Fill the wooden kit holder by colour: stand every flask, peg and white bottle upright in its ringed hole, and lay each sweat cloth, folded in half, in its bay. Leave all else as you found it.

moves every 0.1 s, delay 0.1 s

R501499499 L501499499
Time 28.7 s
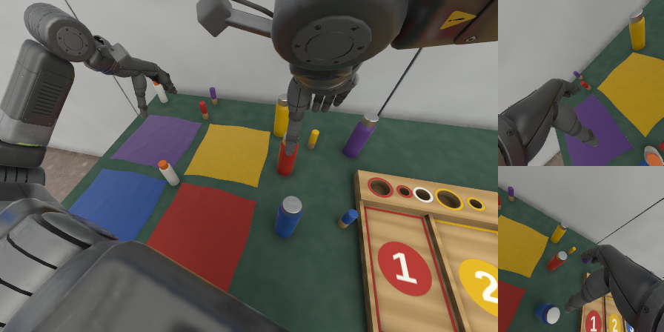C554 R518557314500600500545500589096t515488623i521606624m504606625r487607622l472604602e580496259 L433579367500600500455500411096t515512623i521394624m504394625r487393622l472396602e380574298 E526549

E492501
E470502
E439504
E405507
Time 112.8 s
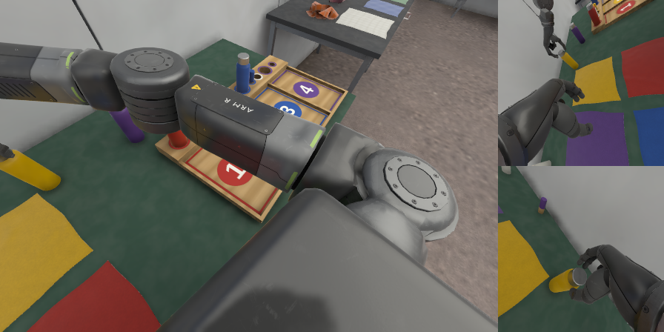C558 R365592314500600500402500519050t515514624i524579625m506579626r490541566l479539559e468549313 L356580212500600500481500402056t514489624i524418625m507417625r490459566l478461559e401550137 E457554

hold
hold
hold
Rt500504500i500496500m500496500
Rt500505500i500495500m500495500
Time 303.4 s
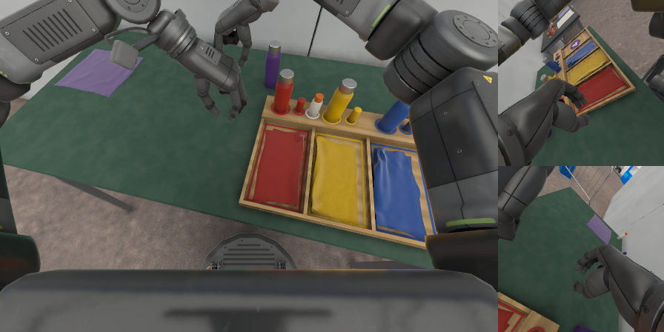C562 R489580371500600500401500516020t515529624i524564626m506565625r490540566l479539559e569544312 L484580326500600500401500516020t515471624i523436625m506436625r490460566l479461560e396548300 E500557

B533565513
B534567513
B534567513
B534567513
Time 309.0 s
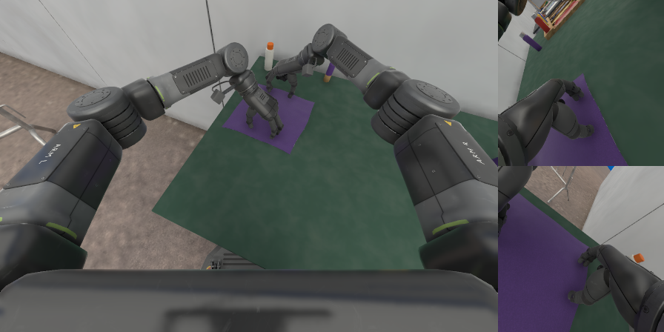C562 R528625394498600501412498547064t515507624i524586626m506586625r490540566l479539559e572567311 L509625350501600499412501548064t515493624i524414625m506414625r490460566l479461560e432571313 E500557

hold
hold
L499498499
R498498498
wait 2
L499499499
Le500497500
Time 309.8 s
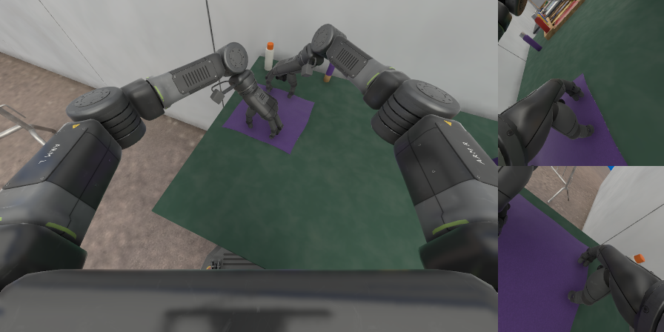C562 R527625394498600501412498547064t515507624i524586626m506586625r490540566l479539559e572567311 L509625350501600499412501548064t515493624i524414625m506414625r490460566l479461560e431571313 E500557

hold
hold
R500501498 L500501499
R500503499 L500503499
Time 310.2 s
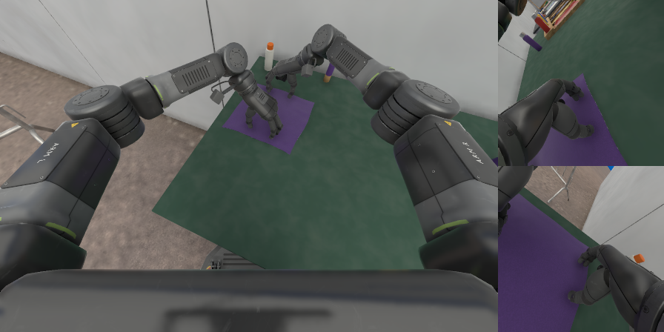C562 R528625394498600501412498547064t515507624i524586626m506586625r490540566l479539559e572567311 L508625350501600499412501548064t515493624i524414625m506414625r490460566l479461560e431570314 E500557

R499503499 L500503499
R499502498 L499503499
R500501498 L499502499
R500502498 L499501499
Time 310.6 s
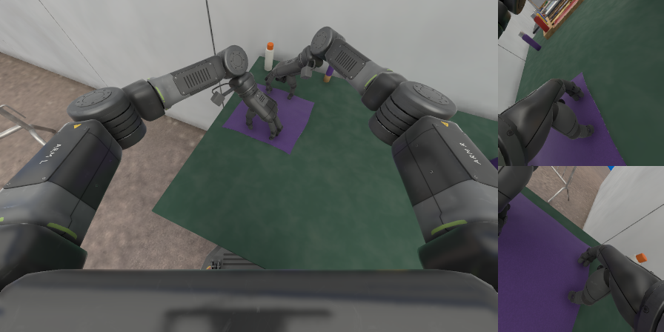C562 R528626394498600501412498547064t515507624i524586626m506586625r490540566l479539559e571568311 L509626350501600499412501548064t515493624i524414625m506414625r490460566l479461560e432571313 E500557

hold
L499501499
hold
hold
R500501499500500500500t501507500i500496500m500495500 Lt500494500i500505500m500505500
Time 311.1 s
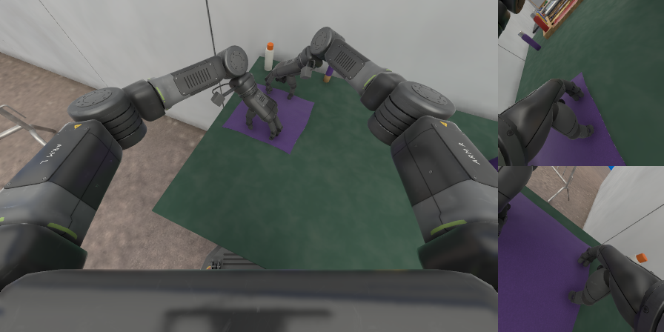C562 R527626395498600501412498547064t514507624i524586626m506586625r490540566l479539559e571568312 L509627350501600500412501548064t515493624i523414625m506414625r490460566l479461560e432571314 E500557

hold
Ri500496500 Li500505500
Ri500495500m500495500 Lt500494500i500505500m500505500
Ri500495500m500495500 Li500505500m500505500
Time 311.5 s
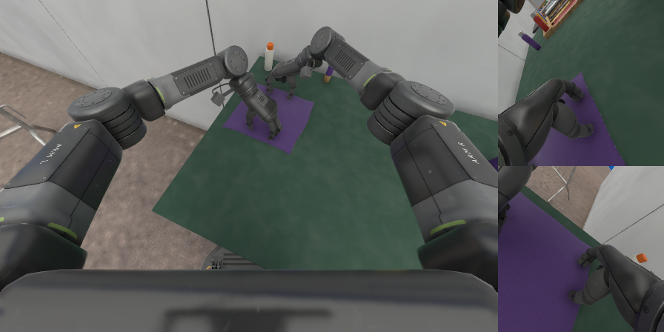C562 R527626395499600501412498547060t515509624i524583626m506584625r490540566l479539559e571568312 L508627350501600500412501548059t515491624i524417625m506418625r490460566l479461560e432571314 E500557

Rt500501500i500495500m500495500 Li500505500m500505500
Ri500495500m500495500 Li500505500m500505500
Ri500494500m500495500 Li500505500m500505500
Ri500494500m500495500 Lt501495500i500505500m500505500
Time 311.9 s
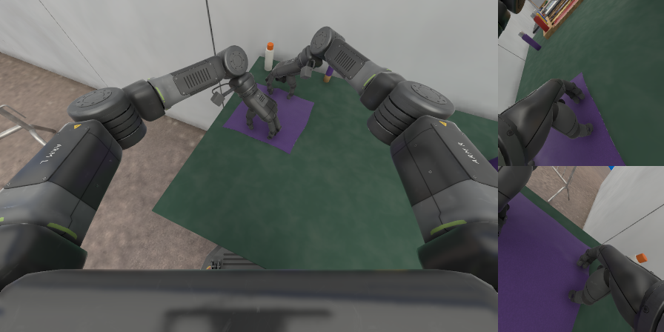C562 R527626395498600501412498547055t515509624i524577626m506580626r490540566l479539559e571568312 L508627350501600500412501548053t514490624i524420625m506423625r490460566l479461560e432571314 E500557

Ri500494500m500494500 Lt501495500i500505500m500505500
R501502498i500494500 Lt501494500i500505500m500505500
Ri500494500m500494500 Li500506500m500505500
Ri500494499m500494499 Lt500494500m500505500
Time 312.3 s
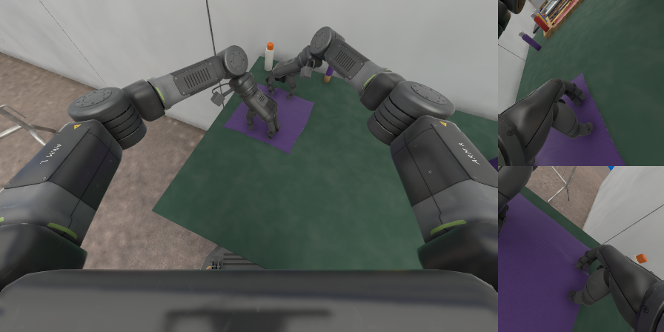C562 R527626395498600501412498547050t514508624i524569626m506577626r490540566l479539559e571568312 L509627350501600499412501547046t515487624i524423626m506430625r490460566l479461560e432571314 E500557

Ri500494499m500498499 Li500506500m500505500
Ri500494500 Lt500494500i500507499m500505500
L499502499500500500500i500507499m500505500
Ri500495500 Lt500494500i500508499m500505500
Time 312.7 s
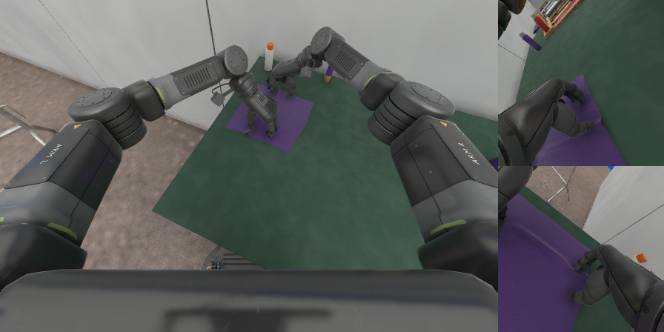C562 R527626395498600501412498547045t514509624i524563626m506575625r490540566l479539559e571568312 L509626350501600499412501547038t515484625i524427626m506436625r490460566l479461560e432571314 E500557

Ri500493499 Lt500494500i500505500m500505500
Lt501494500i500504500m500505500
Rt501509500i499496499m500498500 Lt501493500i500504500m500505500
Rt502522498i498492497m500492498r500500498l500500498 Lt500498500i500505500m500505500
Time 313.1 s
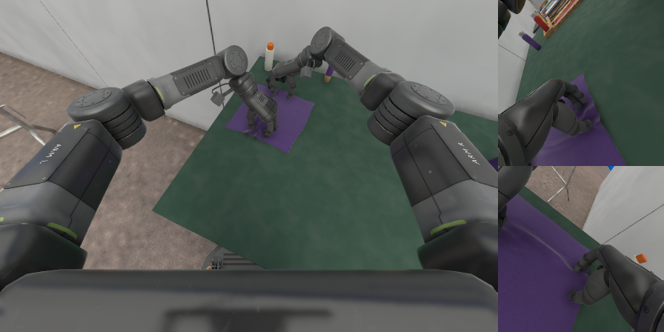C562 R527626395498600501412498547044t514508624i525559626m506575625r490540566l479539559e571568312 L508626350501600500412501547030t515482625i524433625m506441625r490460566l479461560e432571314 E500557

Rt503533494i497487494m499486496r500500497 Li500505500m500505500
Rt503536492i497486494m499486495l501500497 Li500505500m500505500
Rt502526492i498488496m500488497r500500497 Li500506500m500506500
Rt501516495i498489498m500491499r500500497l501500498 L499502499i499506500m500506500
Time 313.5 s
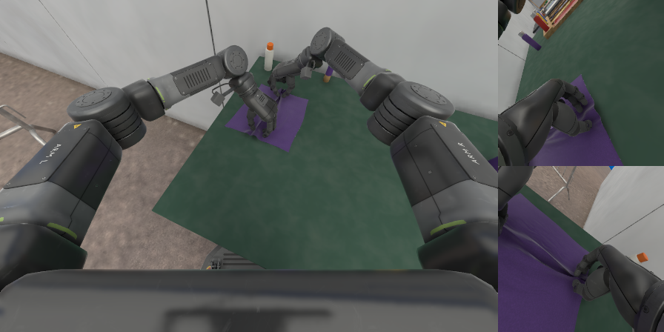C562 R528627394499600501412499547007t516534621i522548621m506562621r490540563l479539557e571568312 L508626350501600500412501547026t515483625i524437626m506447626r490460566l479461560e432571314 E500557

Rt502516495i497488497l500500498 Li499507499m500505499
Rt502518494i496487496m500494499r500500497l500500498 Lt501487498i499506498m500504498
Rt503520492i496485494m500492498l500500498 L498502500500500500500t502475495i498512496m499508495r500499498l500500498
Rt504522491r499500497l500501498 Lt504466489i497517493m498512492r500500497
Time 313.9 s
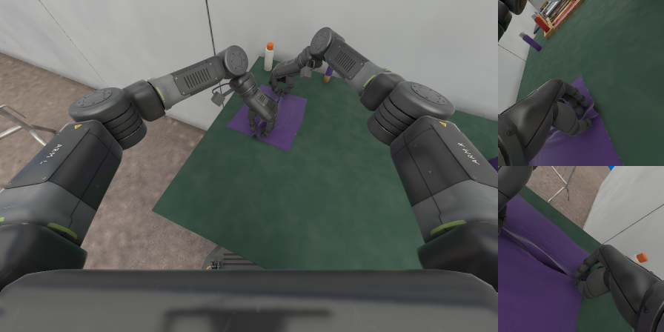C562 R527627395498600501412498547001t514535622i519547624m506555621r491540560l479539555e571568312 L509626350502600499412502547018t514479625i524441626m506453625r490460566l479461560e432571314 E500557

Rt503523491m499492497l500501498 Lt503471490i497516494m498512493l501500497
Rt504521492m499493498r499501498 Lt503476490i498511496m498512493r500500497
Rt504521492i495489494m499492497l500501499 Lr500500497l501499497
Rl500501499 Lt503475490i497511496
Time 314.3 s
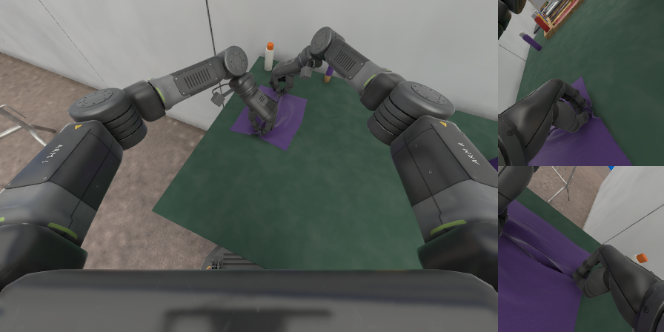C562 R527626394498600501412498547000t514539621i523544623m505552622r490540558l479540552e571568312 L509627350502600499412502547000t516465623i523451623m506455624r490460563l479461557e432572314 E500557

Rt505520492m500491496r500501499 Li496511496r500500497l500500498
Rt505520491r500501499l500501499 Lt503474489i496512495l500500498
R500500499r500502499 L498500499t503473489r500499497l500500498
R500499499m499491495 L499498499i498513494l500499498
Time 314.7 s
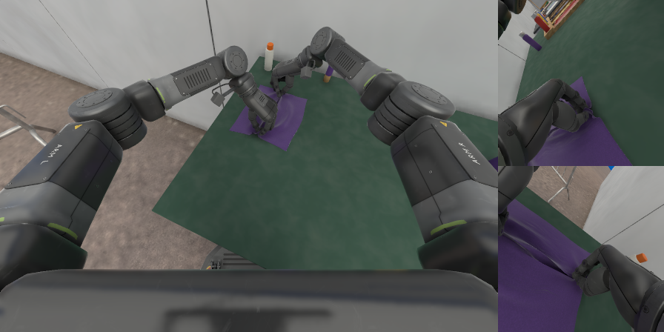C562 R528626395498600501412498547000t514542621i524544624m506551623r490541556l478542551e571568312 L509627350502600499412502547000t516465623i522451624m506456624r490460559l479460554e432572314 E500557

R500496499 L499495499r500499498l500499498
R500491499 L499491499t503473488
R500487499i496492496 L499487499i499515493r499499499l500499499
R500485498 L500485498l500499499
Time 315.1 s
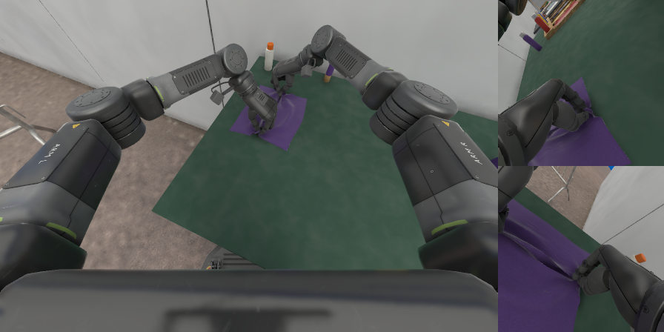C562 R528625394498600501412498547000t514546620i523541622m504549622r490543556l478542551e572567311 L508625350501600499412502547000t515465623i520450625m506456624r490459557l478459552e431571313 E500557

R499485498t504514493 L500485498r500498499
R499485498i496490495 L500485499
R500485499e500489503 L499485499500500501500
R500485499499500499500e498488502 L499485499
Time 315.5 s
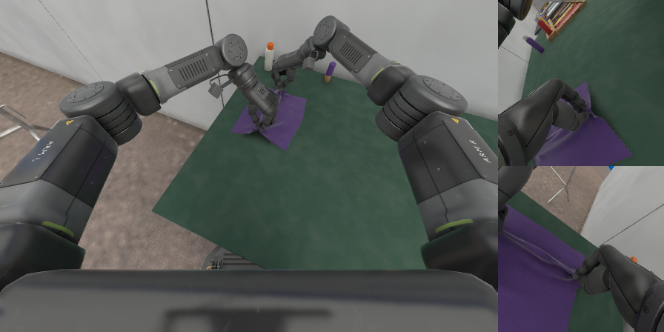C562 R527619394498600501412498547000t513547619i522543623m504549622r490543556l478542551e574564311 L509618350501600499412501547000t516465623i521451625m506456624r490457556l478458551e430567314 E500557

R500486499i498493495 L500487499
R498488498 L500488499501500500500
R499490499t504512494i499493496m501493497r500501499 L500490499
R500493499t505504498i503498500m501497499r500501498l500501498 L499493499500500501500
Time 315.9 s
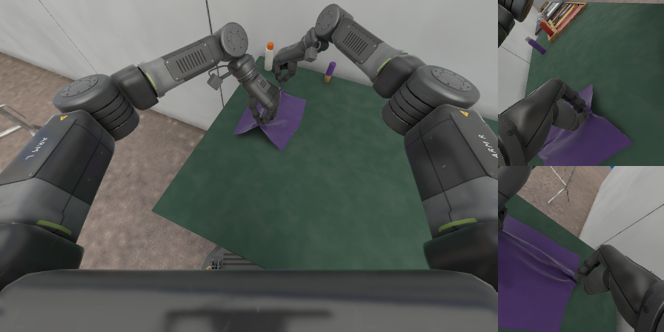C562 R528614394499600500412499547000t511547619i519543622m504550622r490543556l478542551e574561312 L509614350501600500412501547000t516465623i521451625m506456624r490457556l478458551e430565315 E500557

R500496498t502488504i506509504m502506503r500499502l501499502
Rt500492504m501502503r500497511l501497509 L500498499500500500500
Rt499492503 L500499499
R499499499t500493503i503507502m500499501
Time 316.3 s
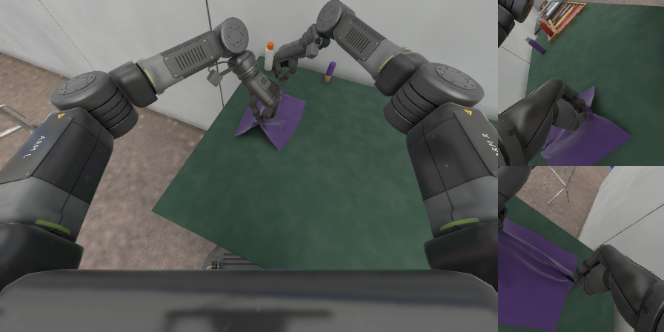C562 R528612394499600500412499547000t513545620i523546624m505554625r490541558l478541553e574560312 L509612350500600500412500547000t516465623i521451625m506456624r490457556l478458551e430564315 E500557

Rt500497501m500499500
Rt501499501i501504501m500499500
Rt501498501i501507502m500504500
R499499498t501493501i502514502m500510500
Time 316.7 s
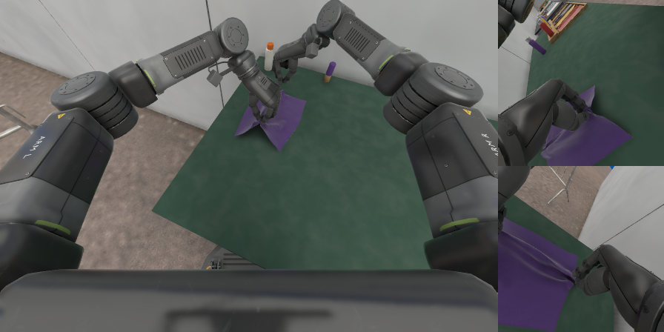C562 R528612394499600500412499547000t512538623i525548625m505552626r490540566l479539559e574560312 L509612350500600500412500547000t516465623i521451625m506456624r490457556l478458551e430565315 E500557

Rt501488501i501514501m500515500
R499500497t501484501i501519501m501517500
R498500497t501485500i500518499m501515500
R498501496t501491500i498514498m501509499
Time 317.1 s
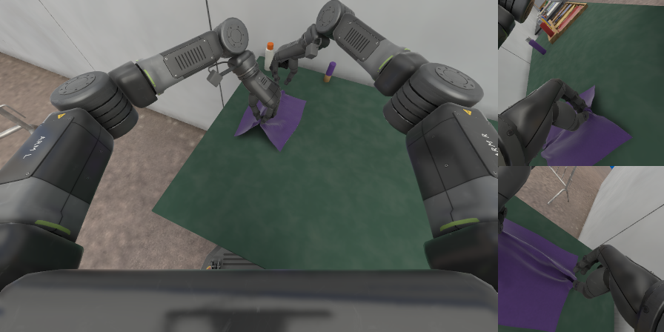C562 R527613394499600500412499547027t514525624i525565627m506569626r490540566l479539559e574560312 L509612350500600500412500547000t516465623i521451625m506456624r490457556l478458551e430565315 E500557

R497501496501499501500
R498501496
R498501496501500501500
R498501496501500501500
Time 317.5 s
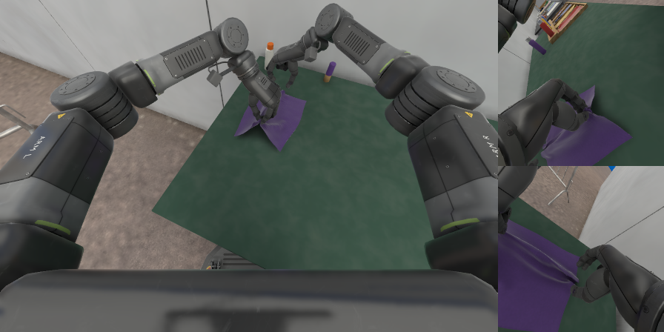C562 R526614393498600501412498547042t515519624i523575625m507575625r490540566l479539559e576561311 L509612350500600500412500547000t516465623i521451625m506456624r490457556l478458551e430565315 E500557

R498501496
R497500496500500501500
R498501496500500501500
R498500497
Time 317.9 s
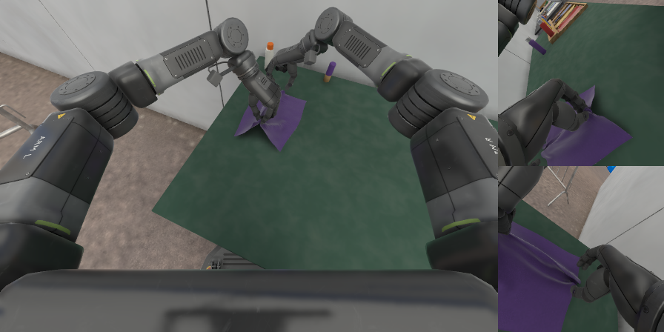C562 R526614392497600501412497547042t515519624i523575625m507575625r490540566l479539559e577562311 L509612350500600500412500547000t516465623i521451625m506456624r490457556l478458551e430565315 E500557

R499500498
R499502498
R499506498
R500509499
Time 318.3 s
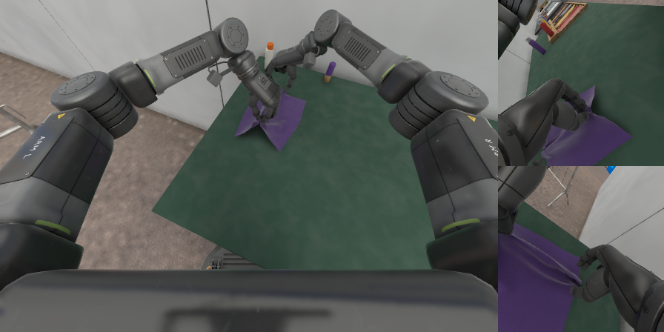C562 R525615391497600501412496547042t515519624i523575625m507575625r490540566l479539559e578563310 L509612350500600500412500547000t516465623i521451625m506456624r490457556l478458551e430565315 E500557

R500511499
R499513499
R499513498
R499511498
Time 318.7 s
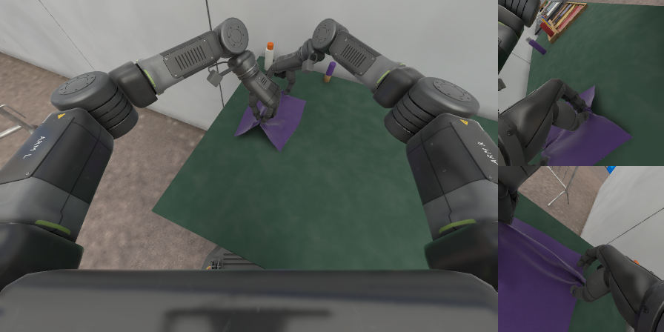C562 R525621392496600501412496547042t515519624i523575625m507575625r490540566l479539559e577566310 L509612350500600500412500547000t516465623i521451625m506456624r490457556l478458551e430565315 E500557

R499508499
R499505499
L499499499
hold
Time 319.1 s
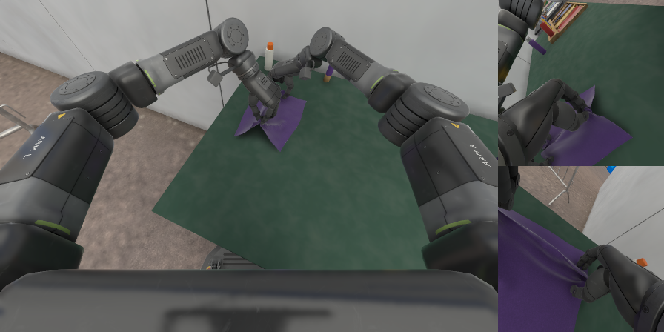C562 R525625391497600501412496547042t515519624i523575625m507575625r490540566l479539559e576568310 L509612350500600500412500547000t516465623i521451625m506456624r490457556l478458551e430565315 E500557

hold
R501500498
R502501498
R502502498
R500501498
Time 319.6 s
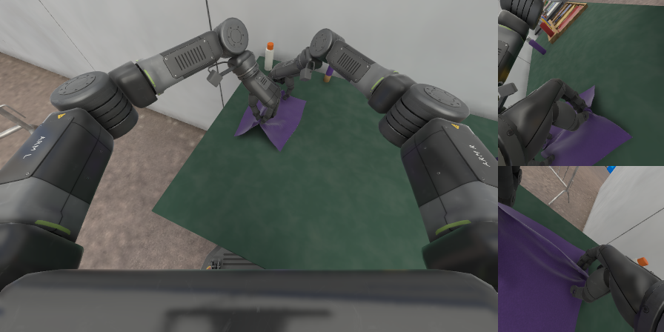C562 R526625391497600501412496547042t515519624i523575625m507575625r490540566l479539559e576568310 L509612350500600500412500547000t516465623i521451625m506456624r490457556l478458551e430565315 E500557

hold
R499500499
hold
hold
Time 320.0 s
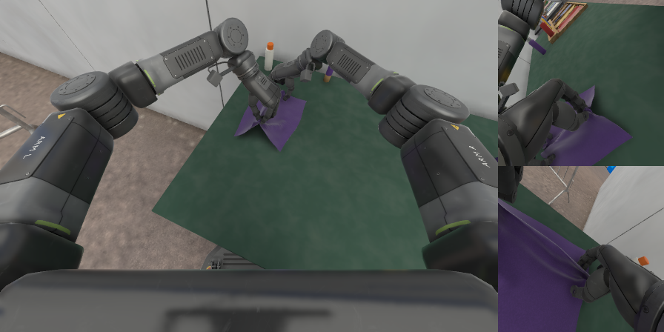C562 R526626391497600501412496547042t515518624i523575625m507575625r490540566l479539559e576569310 L509612350500600500412500547000t516465623i521451625m506456624r490457556l478458551e430565315 E500557

hold
Rt500505500i500496500m500496500
hold
Ri500496500m500496500
Rt500505500i500496500m500496500
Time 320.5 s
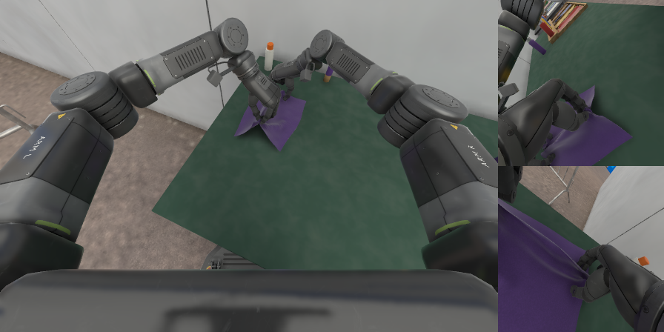C562 R526626391497600501412497547039t515519624i523573625m507573625r490540566l479539559e576569310 L508612350500600500412500547000t516465623i521451625m506456624r490457556l478458551e430565315 E500557

Rt500505500i500496500m500496500
Rt500506500i500496500m500496500
Rt500507499i500496500m500496500
Rt500502499i500496500m500496500
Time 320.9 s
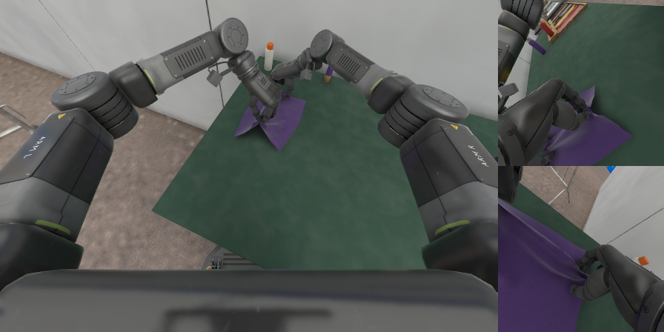C562 R526626391497600501412497547033t515520625i523568625m507568625r490540566l479539559e576569310 L508612350500600500412500547000t516465623i521451625m506456624r490457556l478458551e430565315 E500557

Ri500496500m500496500
Ri500496500m500496500
Ri500496500m500496500
Ri500496500m500496500
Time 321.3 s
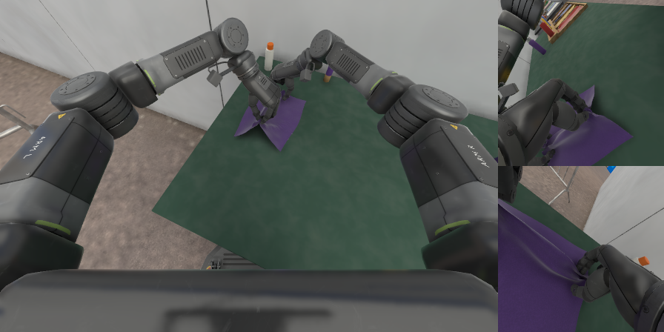C562 R526626391497600501412497547027t515521624i523563625m507563625r490540566l479539559e576569310 L509612350500600500412500547000t516465623i521451625m506456624r490457556l478458551e430565315 E500557

Ri500496500m500495500
Ri500496500m500495500
Ri500495500m500495500
Ri500495500m500495500
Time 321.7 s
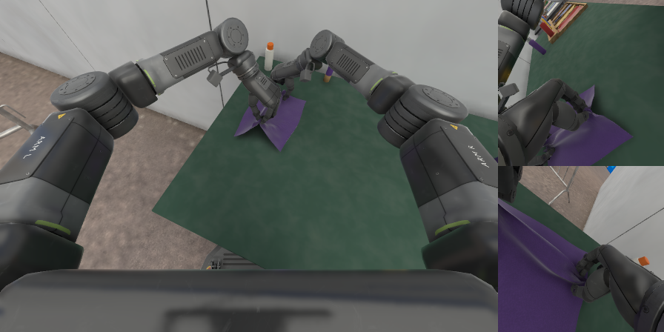C562 R526626391497600501412496547021t514521624i523557625m507556625r490540566l479539559e576569310 L509612350500600500412500547000t516465623i521451625m506456624r490457556l478458551e430565315 E500557

Ri500495500m500495500
Ri500495500m500495500
Ri500495500m500495500
Ri500495499m500495500
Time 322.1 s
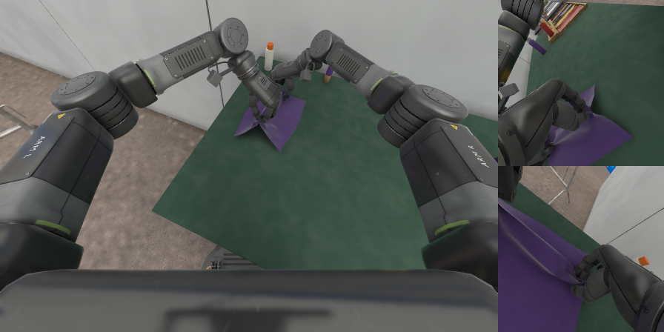C562 R526626391497600501412496547016t514521624i524552626m507551625r490540566l479539559e576569310 L509612350500600500412500547000t516465623i521451625m506456624r490457556l478458551e430565315 E500557

Rt501504500i500498499m500499499
Rt501516498i498494498m499494497r500500498l500500499
Rt503527493i497490496m498490494r500500497l500500497
Rt504534488i496486493m498486492l501500497
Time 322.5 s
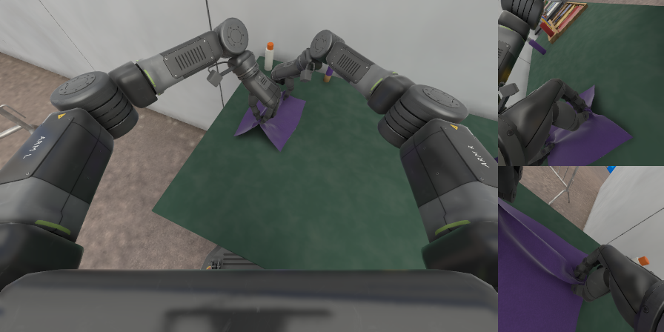C562 R526626391497600501412497547005t515528624i523547625m506547624r490540565l478539559e576569310 L509612350500600500412500547000t516465623i521451625m506456624r490457556l478458551e430565315 E500557

Rt503528489i496486493m499487493r500500497
Rr500500497l501501498
Rt503528489l501501498
Rt503529489r500500497l500500498
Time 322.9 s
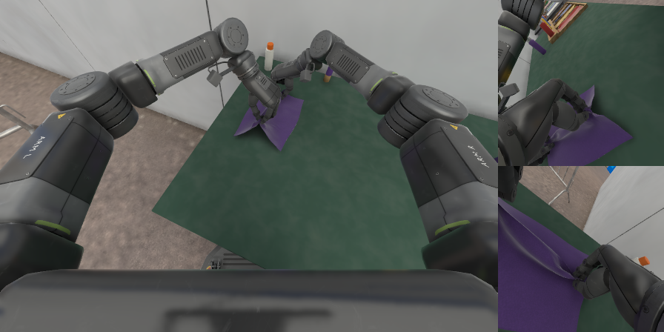C562 R526626391497600501412496547000t515531623i523546624m506545624r490540562l479540555e576569310 L509612350500600500412500547000t516465623i521451625m506456624r490457556l478458551e430565315 E500557

Rt503530488l500500498
Rr500501497l500500498
Rl500501498
Rr500501498l500501498
Rr500501498
Rl500501499
Rr499501499
Rr499501499
